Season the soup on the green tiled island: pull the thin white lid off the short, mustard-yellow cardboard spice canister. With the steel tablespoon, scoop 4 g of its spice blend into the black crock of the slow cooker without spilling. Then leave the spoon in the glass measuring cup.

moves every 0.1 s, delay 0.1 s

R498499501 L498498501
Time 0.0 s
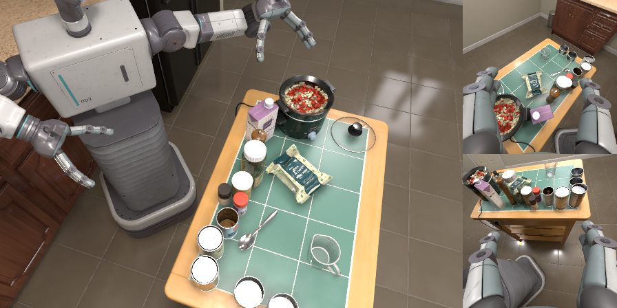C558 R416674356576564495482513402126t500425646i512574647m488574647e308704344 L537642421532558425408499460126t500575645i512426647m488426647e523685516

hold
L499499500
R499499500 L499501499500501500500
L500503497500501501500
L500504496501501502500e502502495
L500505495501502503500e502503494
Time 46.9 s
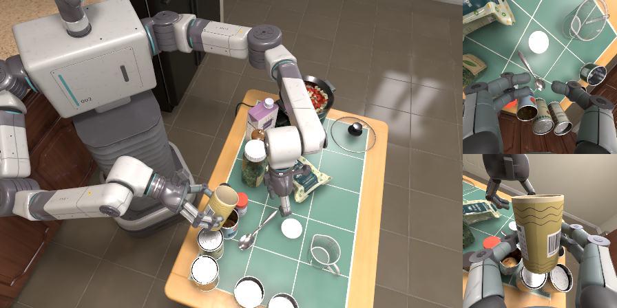C558 R493689326591536479493462408055t500463645i512535646m488534646e352703342 L535710340510598482528480406029t500525629i512479631m488479631e525658445

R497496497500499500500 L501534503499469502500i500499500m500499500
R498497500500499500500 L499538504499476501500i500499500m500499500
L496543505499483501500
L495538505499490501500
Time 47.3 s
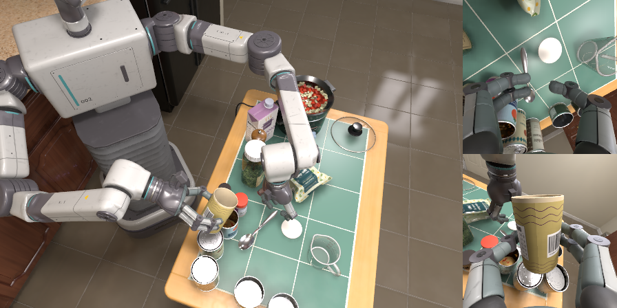C558 R492688325591537480496462408055t500463645i512535646m488534646e352702342 L536727341514598486567481428026t500522630i512479630m488479630e525665444

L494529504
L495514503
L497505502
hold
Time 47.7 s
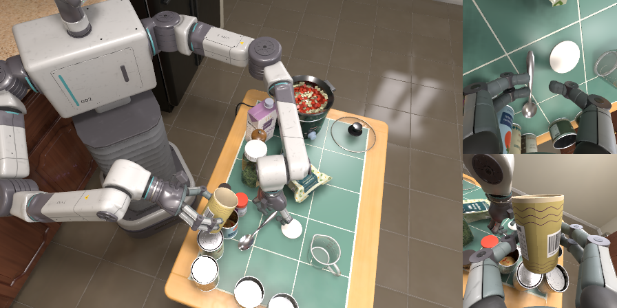C558 R492688325591537481496462408055t500463645i512535646m488534646e352702342 L535738342514598487571481433026t500522630i512479630m488479630e526668444

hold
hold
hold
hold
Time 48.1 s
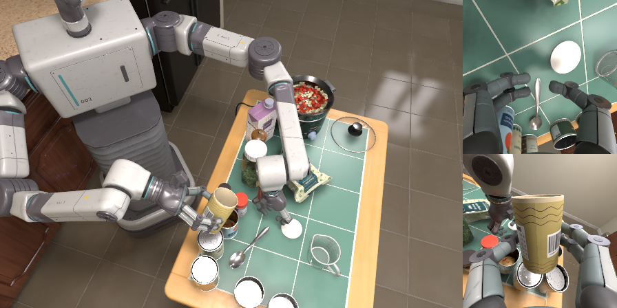C558 R492688325591537480496462408055t500463645i512535646m488534646e352702342 L535738342514598487571481432026t500522630i512479630m488479630e526668444

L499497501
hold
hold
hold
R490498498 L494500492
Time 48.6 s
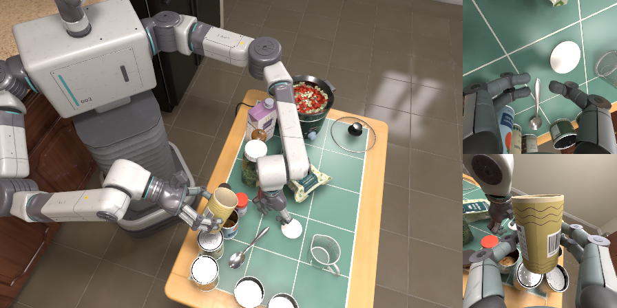C558 R492688325591537480496462408055t500463645i512535646m488534646e352702342 L535738342514598487571481432026t500522630i512479630m488479630e526668444

R481498496 L490501483499501500500
R473498493 L485502476499501501500
R470499492 L484504474499501501500
R473499493e480506500 L483511480499501501500
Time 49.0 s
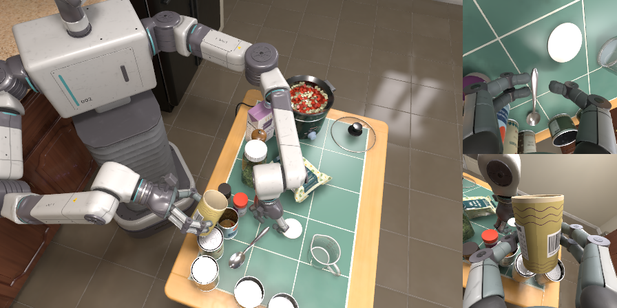C558 R483688322591537480495462408055t500463645i512535646m488534646e343703340 L530740333512598486571481432026t500522630i512479630m488479630e521670436

R479498496 L484517489498501501500
R488497499 L489518497
L494516501
R499499501 L498512502
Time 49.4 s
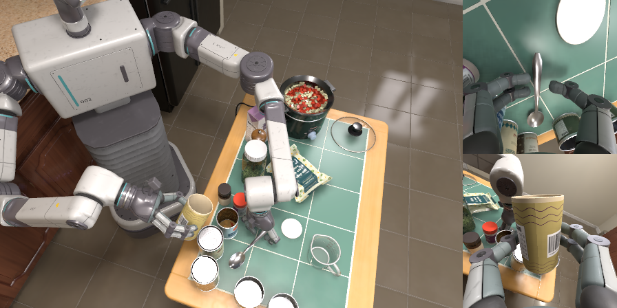C558 R477688320591537481496462408055t500463645i512535646m488534646e338704340 L526747330511598484570481431026t500522630i512479630m488479630e520673433

L499511502e497503495
L499506501
hold
Li500499502m500500501
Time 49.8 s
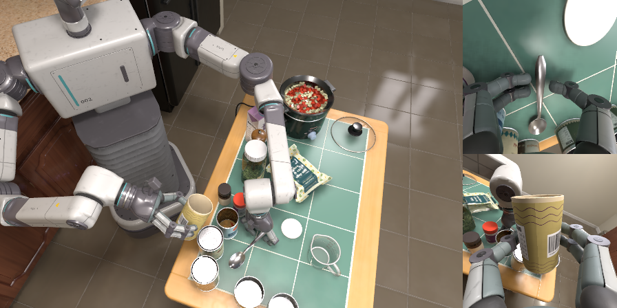C558 R477688320591537480496462408055t500463645i512535646m488534646e338704340 L525750330511598484570481431025t500522630i512480629m488479630e519674432

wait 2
Li500498503
Lm500499501
R500499501
Li500497503m500499501
hold
Lm500499501
Li500497503
Lt500495500i500504501m500505500
hold
Li500504501m500505500
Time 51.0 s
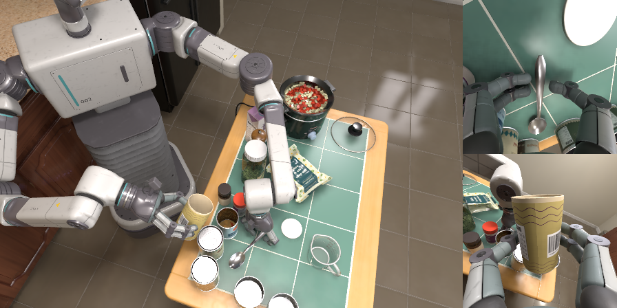C558 R477689321591537480496462408055t500463645i512535646m488534646e338704340 L525750330511598484570481431021t500519630i512482630m488481631e519674432

Lt500497500i500504501m500505500
Lt500497500i500504501m500505500
Lt500497500i500504501m500505500
Lt500497500i500504501m500505500
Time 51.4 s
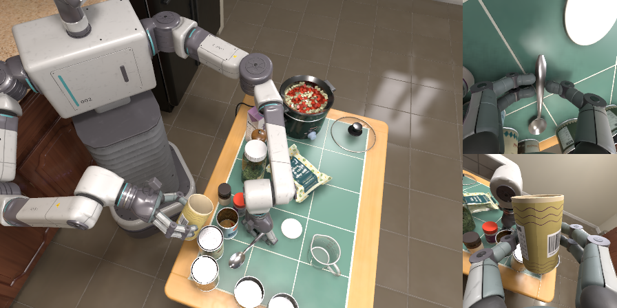C558 R477689320591537480496462408055t500463645i512535646m488534646e338704340 L525750330511598484570481431012t500516630i512487630m488487630e519674432

Lt500501500i500499501m500505500
Lt500500499i500499500m500500499
Lt500497497i500502499m500501498
Lt500495497m500501499
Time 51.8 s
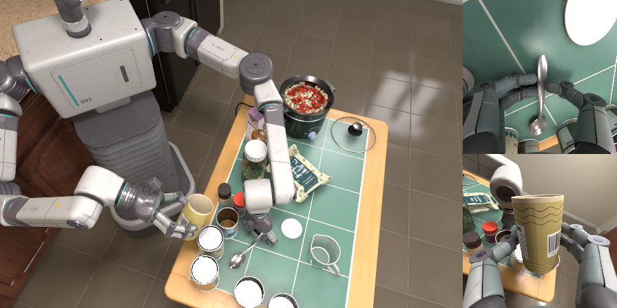C558 R477689320591537480496462408055t500463645i512535646m488534646e338704340 L525750330511598484570481431009t500516630i512488630m488490630e519674432

Lt500496499
hold
Lt500498500i500502500
hold
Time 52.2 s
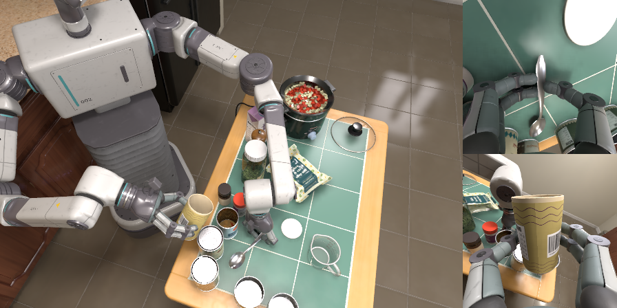C558 R477689320591537480496462408055t500463645i512535646m488534646e338704340 L526750330511598484570481431006t500513629i512489629m488491630e519674432

hold
hold
hold
hold
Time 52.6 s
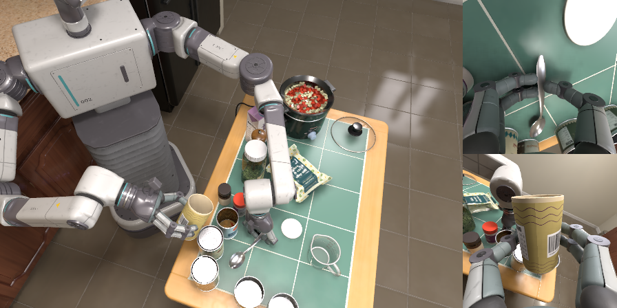C558 R477688320591537480496462408055t500463645i512535646m488534646e338704340 L525750330511598484570481431006t500513629i512489630m488491630e519674432

hold
hold
L499501501
L499502501
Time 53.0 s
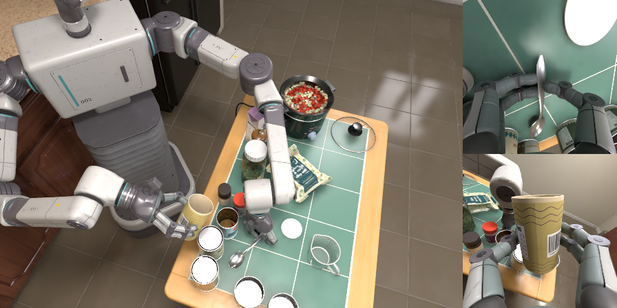C558 R477689320591537480496462408055t500463645i512535646m488534646e338704340 L525750330511598484570481431006t500513629i512489629m488491630e519674432

L499503502
L499504502
hold
hold
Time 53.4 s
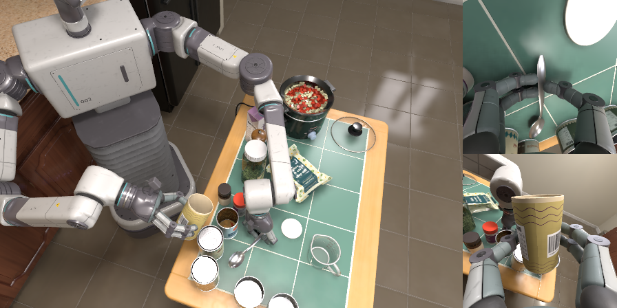C558 R477688321591537480496462408055t500463645i512535646m488534646e338704340 L525750330511598484570481432005t500513629i512490629m488491630e519674432

hold
L500500501
L500496501
L504496502
L508496502t500497499i500503499m500502499
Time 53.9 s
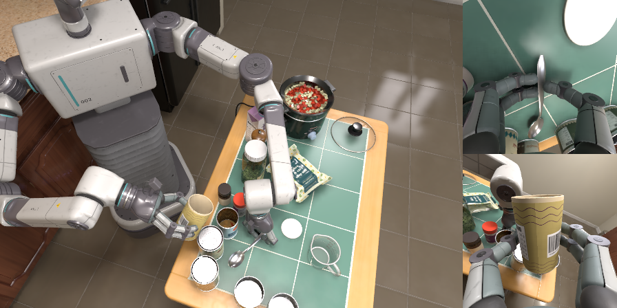C558 R477689320591537481496462408055t500463645i512535646m488534646e338704340 L526750330511598484570481431006t500513629i512489630m488491630e519674432

L506497502i500504499m500503499
Lt500496499
Li500504499m500504499
Lt500496498
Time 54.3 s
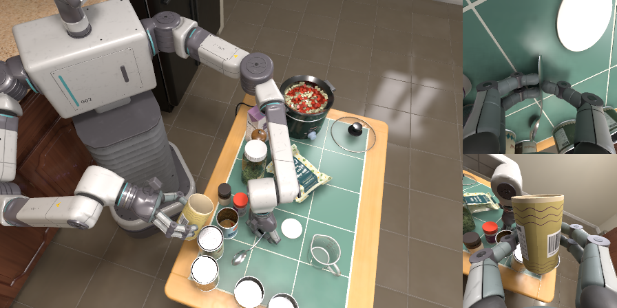C558 R477688321591537480496462408055t500463645i512535646m488534646e338704340 L528750330511598484570481431001t500511629i512492629m488493629e520674433

L499497501t500496498i500504499m500504499
L500490501t500495498
L502481500t500494497i500504498m500504498
R499498501 L504471500i500504498m500505497
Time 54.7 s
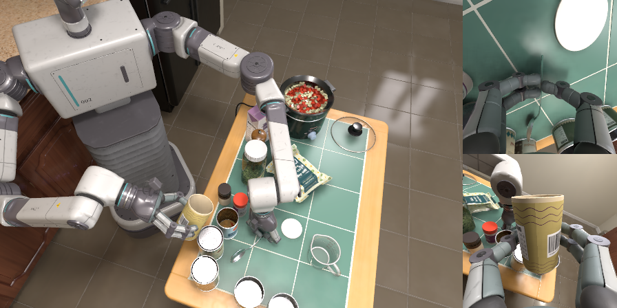C558 R477689320591537480496462408055t500463645i512535646m488534646e338704340 L528746330511598484570481431000t500509629i512494629m488494630e520672433

L505465501t500493497i500505498m500507496
L505466502
L504472501t500493496i500505498m500508496
L502483501t500492495i500506497m500508495
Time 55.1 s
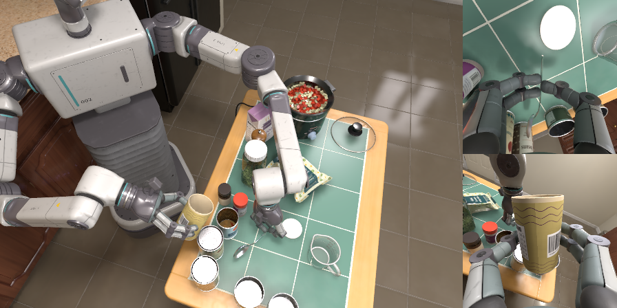C558 R477688320591537480496462408055t500463645i512535646m488534646e338704340 L531734330511598484570481431000t500509629i512494629m488495630e521667434

hold
Lt500491494i500507497m500509494
hold
hold
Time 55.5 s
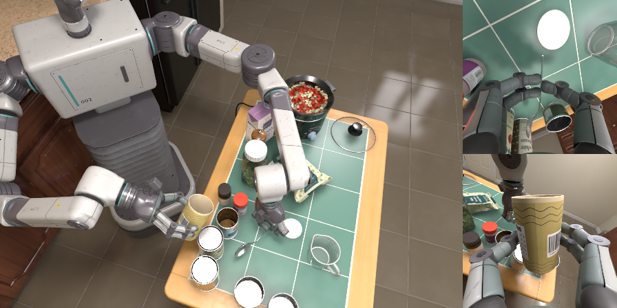C558 R478689320591537480496462408055t500463645i512535646m488534646e338704340 L531732330511598484570481431000t500509629i512495629m488495630e521667434

Lt500489493i500507496m500511493
R502498502498500501500 L500492501
R507497504496500504500 L504482503498500498500
R514495508494500507500 L509469505496500496500t500488493i500508496m500512492
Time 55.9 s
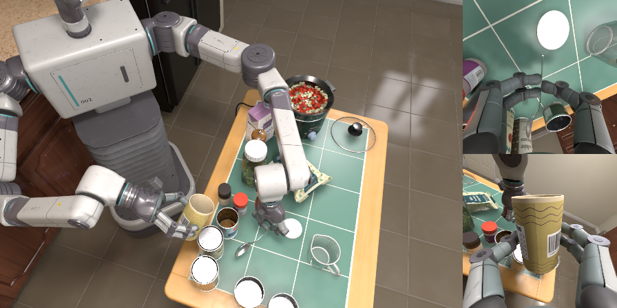C558 R479689321590539480497459409055t500463645i512535646m488534646e340703340 L532729331512598483570479432000t500509629i512495629m488495630e521666435

R518494510492500509500 L513459509495501495500
R520494511490500510500 L517454512493501493500t500487492i500509496
R520495510490500511500 L520455515492501491500t500487491i500510495m500513491
R520494510491500511500 L521457518491501490500
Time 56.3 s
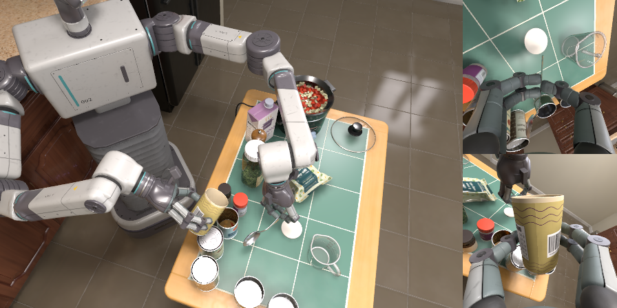C558 R486687324585547475502449414055t500463645i512535646m488534646e348697339 L538714334520595475567468433000t500509629i512495629m488495630e524660442

R521494510491500511500 L522457521490501490500
R520495510491500510500 L522460525489501489500t500486490i500510494m500514490
R520495510491499510500 L520462528487501487500
R520494510491499511500 L518464533486501485500t500485489i500511493m500515489e510496551
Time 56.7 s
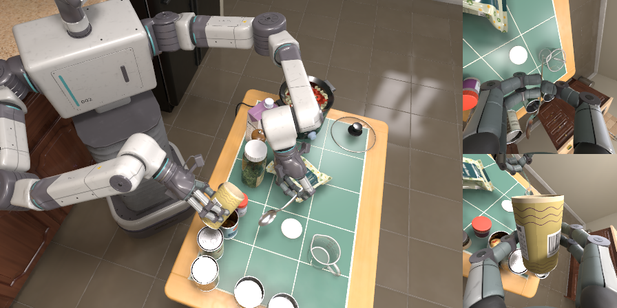C558 R497686328576556467513438422055t500463645i512535646m488534646e363685340 L550695344536583459558445440000t500509629i512495629m488495630e530655463

R520494510492499511500 L515469536485501483500
R519495510492499511500 L513474538485501483500
R519494509491499511500 L512477539484501483500t500484488i500512493m500516488
R520495510492499511500 L511478539484501483500
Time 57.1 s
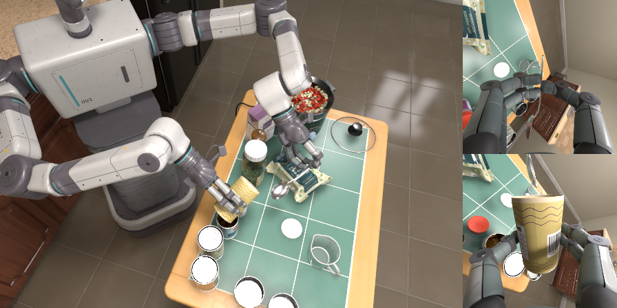C558 R504685332568563462523433430055t500463645i512535646m488534646e373677344 L556685358552564444543423452000t500509629i512495629m488495630e532657481

R520495510492499511500 L510479539484501482500t500483487i500513492m500517487
R518495509493499510500 L504482530485501483500
R515495508494499509500 L495488516485501484500
R510496505496499506500 L486494501487502487500t500482487i500514492m500518486
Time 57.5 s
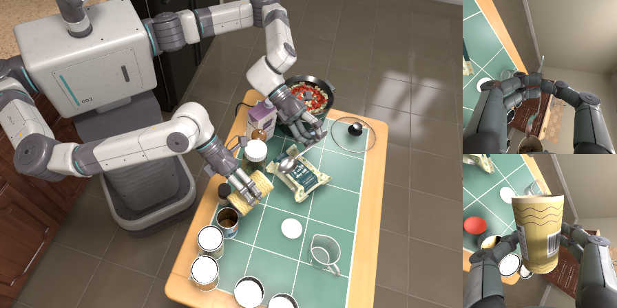C558 R513683336558568456535430438055t500463645i512535646m488534646e386668352 L560677372564535431520406471000t500508629i512495629m488495630e529665504

R503497502498499503500 L482499491491502491500
L485500490495501495500t500481486i500514491m500519485
L491499494
R498498501 Lt500480484i500515490m500519484
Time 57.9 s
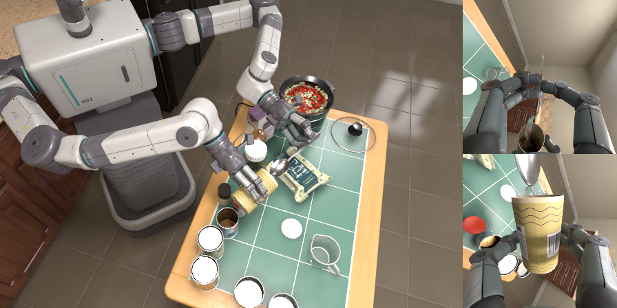C558 R515683336555570455539430440055t500463645i512535646m488534646e391665356 L554676368565519427508402482000t500509629i512495630m488495630e529667505

hold
hold
hold
hold
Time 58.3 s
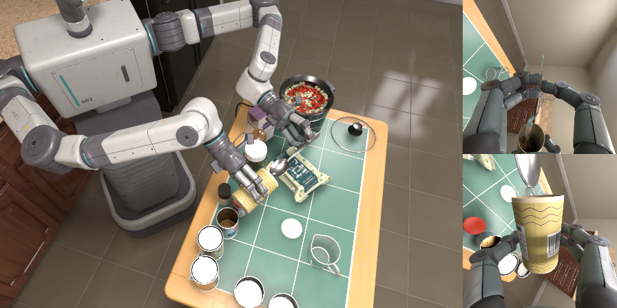C558 R515683336556570455539430440055t500463645i512535646m488534646e391665356 L554676369565519427508402482000t500508629i512495630m488495630e529667505

R497498499
hold
hold
hold
R498498501500500501500 L492500496501498499500
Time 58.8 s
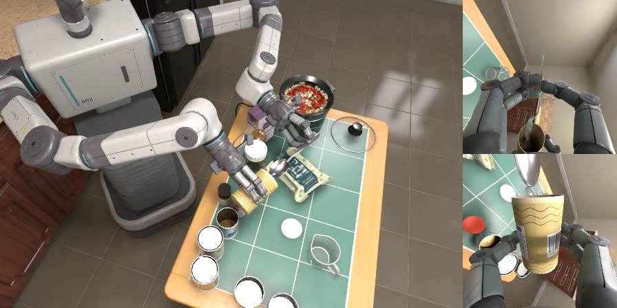C558 R515683336556570455539430440055t500463645i512535646m488534646e391665356 L554676368565519427508402482000t500508629i512495630m488495630e529667505

R498497501501500503500 L486502490502497498500
R498497500502500503500 L480504484502497498500m500520483
R498497500502500503500 L479505483e506489472
L478505484e504488473
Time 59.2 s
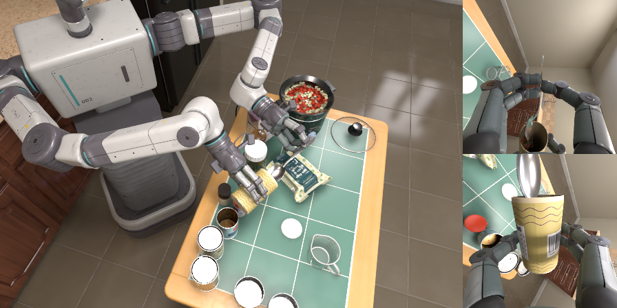C558 R515683336553572456541433439055t500463645i512535646m488534646e392663357 L549678364568520430507402480000t500508629i512495630m488495630e531664496

L479504485e503490475
L482504488e502496478
L485502489
L487501491
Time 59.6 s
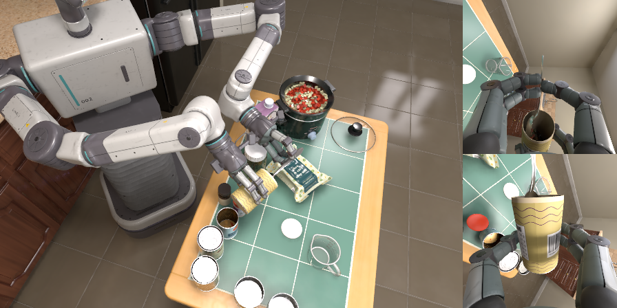C558 R515683336552573456542433438055t500463645i512535646m488534646e392663358 L541681357569520430507402480000t500509629i512495630m488495629e532661487

L489500492
L490500493498500502500
L492501495495500505500
L497501500493500508500
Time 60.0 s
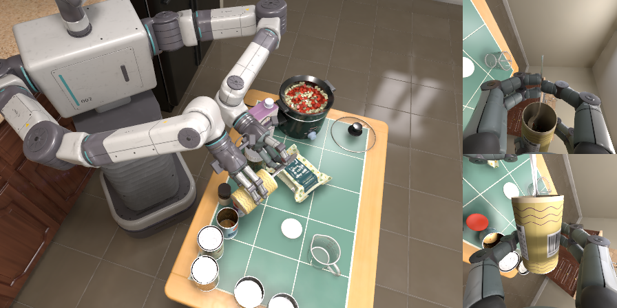C558 R515683336552573456542433438055t500463645i512535646m488534646e392663358 L538682354568520429509402482000t500509629i512495630m488495629e532660483

L502500504492500510500
R498498502501500499500 L507497508494500507500
R498499501502500498500 L509495510497500503500
R498501500503500497500e501510499 L510496511
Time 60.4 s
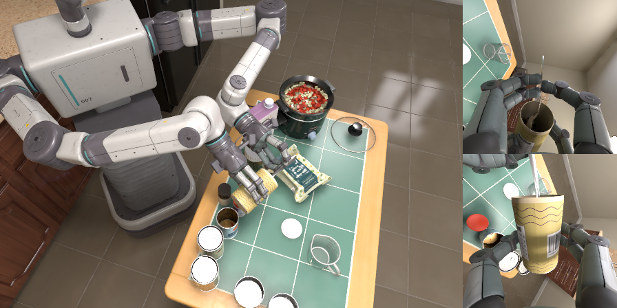C558 R515683336553573457541434438055t500463645i512535646m488534646e392663357 L540682356566520428520402491000t500509629i512495629m488495629e532662488

R498502500504500496500 L510496511499500500500
R498502500504500495500 L511496511499500501500
R498500500504500495500 L511495511
R498501501504500495500 L511496512
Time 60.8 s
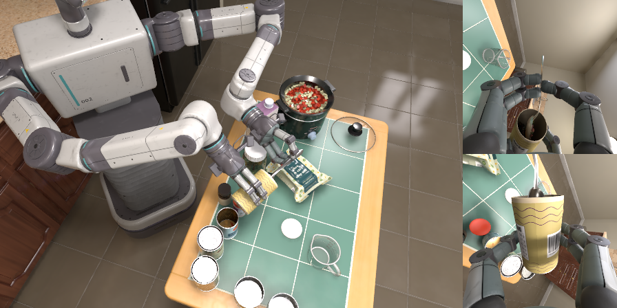C558 R515684336556573460538435435055t500463645i512535646m488534646e391667356 L544681359566520428521403492000t500509629i512495629m488495629e532664493

R498502502504500494500 L511496512499500500500t500480485i500515491m500520482
R499501502504500495500 L512496512
R498501501504500496500 L512496512
R498500500503500497500 L511497511
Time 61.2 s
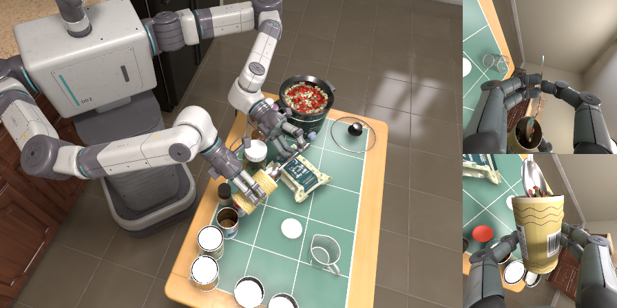C558 R515685337562570465533437430055t500463645i512535646m488534646e388671353 L550680365566520427521403493000t500509629i512495630m488495629e530666501

R497499499 L509497510500500501500
R493496496501500498500 L505497507
R489492492503501496500
R490485486504505494500
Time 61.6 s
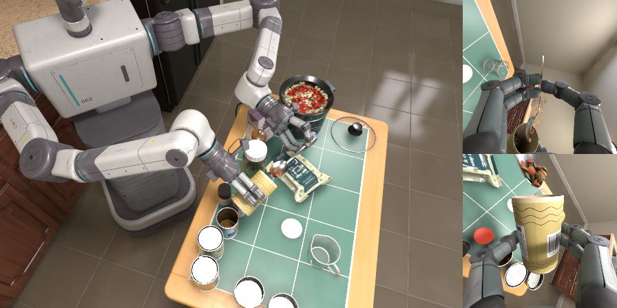C558 R515686336564569467531437429055t500463645i512535646m488534646e386672352 L554680368566520427522403493000t500509629i512495630m488495629e529667504

R496478484504510493500
R503472486503514492500
R507473490503514492500
R507477493502512494500
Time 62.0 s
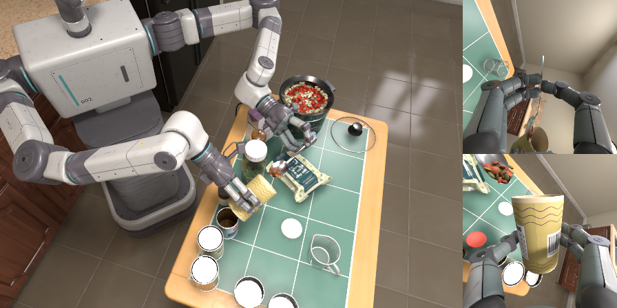C558 R513678329566565463516439422055t500463645i512535646m488534646e385670351 L553680368566520427522403493000t500509629i512495630m488495629e529667505

R504484495501508496500
R501490497500504497500
hold
hold
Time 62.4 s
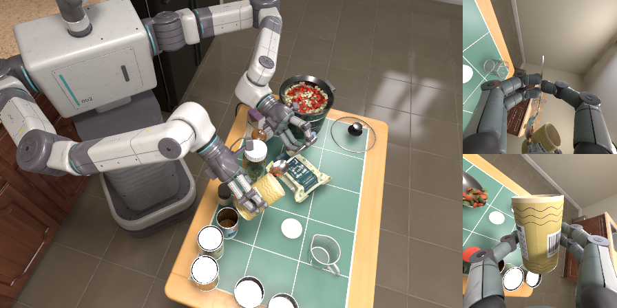C558 R516671327565562456502441420055t500463645i512535646m488534646e388665354 L554680368566520427522403493000t500509629i512495630m488495629e529667504

Lm500521481
hold
hold
R498497502
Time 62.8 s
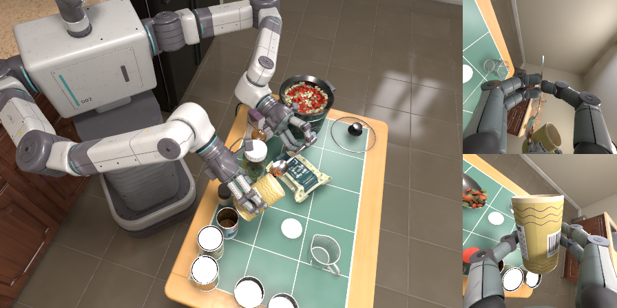C558 R516671326565561456502440420055t500463645i512535646m488534646e388665354 L554680368566521427522403493000t500509629i512495630m488495629e529667504

R498497502
hold
hold
R494504504501501497500 L499498501498500500500
R490510507503501493500 L500499503496501500500
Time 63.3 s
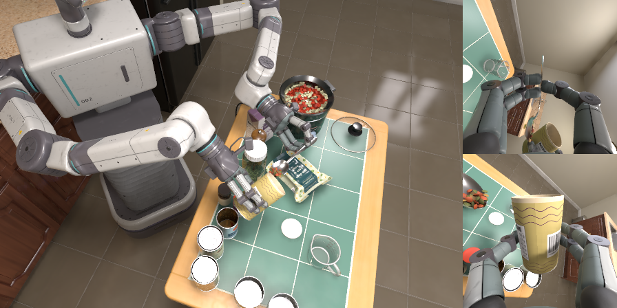C558 R516671327565561456501440420055t500463645i512535646m488534646e387666353 L554680368566520427522403493000t500509629i512495630m488495629e529667505

R486515508504500491500 L502500506494502501500
R484517509504500489500 L505499511493503501500
R483518511505500489500e477534488 L509497518494504501500
R484519511505500489500 L513496524496505501500
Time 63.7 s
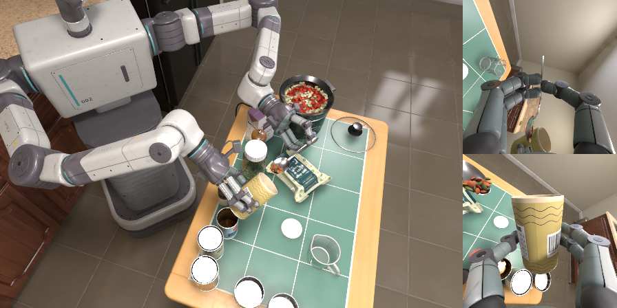C558 R512677330572555458494445417055t500463645i512535646m488534646e380674348 L555680370564516424523403499000t500509629i512495630m488495629e527669509

R484518511505499488500 L517496529498506501500
R484517511505499488500 L519497532499507500500e481513535
R484518510505499489500 L520498534500508500500e479513534
R485518509505499490500 L519498533500509500500
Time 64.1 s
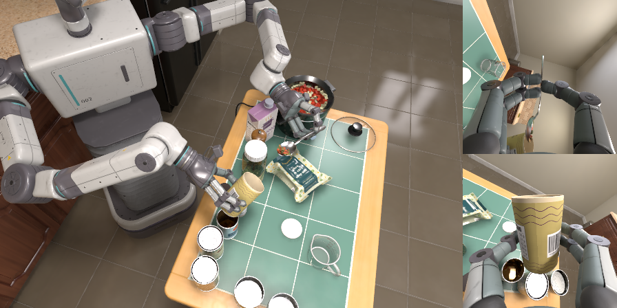C558 R505686335582544463485454412055t500463645i512535646m488534646e367692343 L563680384556513418524403501000t500509629i512495630m488495629e518675527

R488513508504499492500 L516497527499507500500
R491510506503500494500 L510498519500505500500
R493506504502500495500 L507498514500504500500
R492507503502500496500 L505499513500504500500e494487507
